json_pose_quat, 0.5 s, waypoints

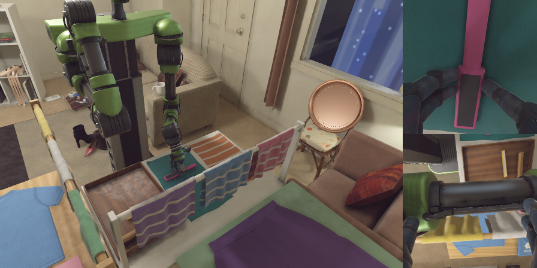R 249 -234 599, 0 0 -100, 100 0 0, 126, tips 0 -75 146, 12 74 147, -12 74 147. L 379 75 24, 0 0 -100, 100 0 0, 29, tips 0 23 145, 12 -23 147, -12 -23 147. Base. Camera 1206 -457 1004, -62 51 -59, 61 79 5
{"right": {"position": [0.249, -0.234, 0.599], "rotation": [0.001, -0.707, -0.707, 0.000], "gripper": 0.126, "thumb": [0.000, -0.075, 0.146], "index": [0.012, 0.074, 0.147], "middle": [-0.012, 0.074, 0.147]}, "left": {"position": [0.379, 0.075, 0.024], "rotation": [0.001, -0.707, -0.707, -0.001], "gripper": 0.029, "thumb": [0.000, 0.023, 0.145], "index": [0.012, -0.023, 0.147], "middle": [-0.012, -0.023, 0.147]}, "base": [0.000, 0.000, 0.000]}

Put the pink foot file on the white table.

{"right": {"position": [0.249, -0.233, 0.599]}, "left": {"position": [0.380, 0.075, 0.023], "gripper": 0.034, "thumb": [0.000, 0.027, 0.145], "index": [0.012, -0.025, 0.147], "middle": [-0.012, -0.026, 0.147]}, "base": [0.000, 0.000, -0.001]}
